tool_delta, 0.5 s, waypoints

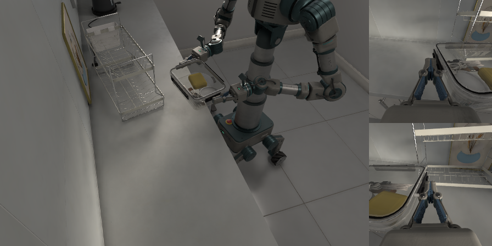R -11 837 1122, -80 8 -60, -60 -1 80, 0. L 134 838 869, -92 6 -38, -38 -1 93, 0. Base. Camera 1778, 0 75 66, 100 0 0

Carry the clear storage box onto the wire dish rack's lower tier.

R501495500501500500500 L501507500499500500500 B499481500
